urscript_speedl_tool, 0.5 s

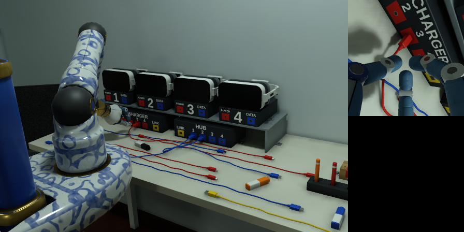R -248 549 1543, 46 58 67, 88 -41 -25, 11, tips 0 -14 147, 11 6 146, -11 6 146. Base. Camera 612, -2 33 94, 100 6 0

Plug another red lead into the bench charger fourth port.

speedl(in_tool([-0.031, 0.048, -0.032, 0.44, 0.28, -0.37]), a=5)
rq_move(200)
set_thumb([0.000, -0.005, 0.000])
set_index([0.005, 0.003, 0.000])
set_middle([-0.005, 0.003, 0.000])
set_base([0.000, 0.000, 0.000])
